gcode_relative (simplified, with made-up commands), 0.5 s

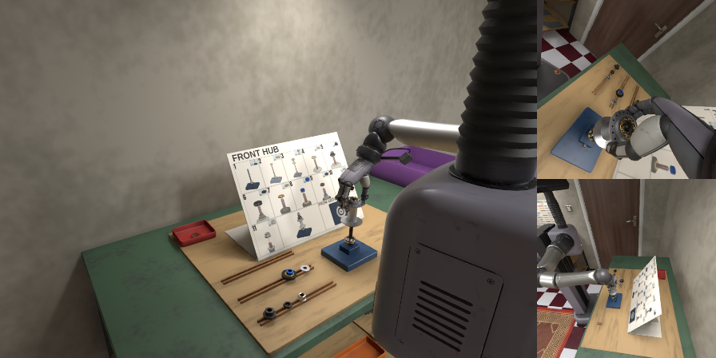R 395 -362 167, -4 -8 -100, 34 94 -9, 40, tips 12 12 105, 19 67 105, 5 62 105, -9 35 48. Base. Camera -14 341 549, 67 -65 -37, -70 -72 -1

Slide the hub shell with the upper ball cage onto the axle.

G91 G1 X0.8 Y-0.2 Z-37.8 A-0.3 B0.0 C-0.2 S24.6
